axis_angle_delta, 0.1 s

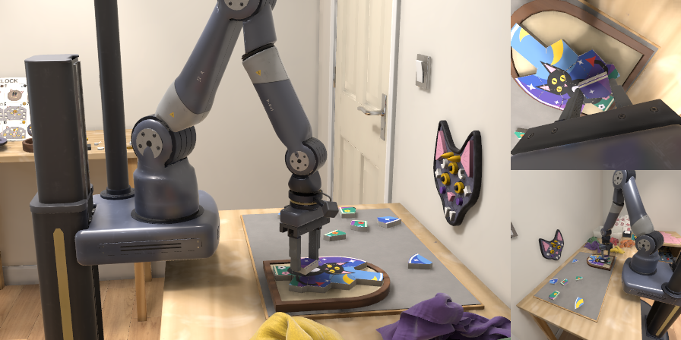R 342 -171 77, 0 1 -100, -76 -65 0, 50. Base. Camera 89 -1400 611, 12 96 -26, 99 -13 -1

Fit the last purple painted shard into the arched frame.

position: 0.4 -3.4 0.0; rotation: -0.02 0.00 -1.00 24.5; gripper: 4.5
base: 0.0 0.0 0.0
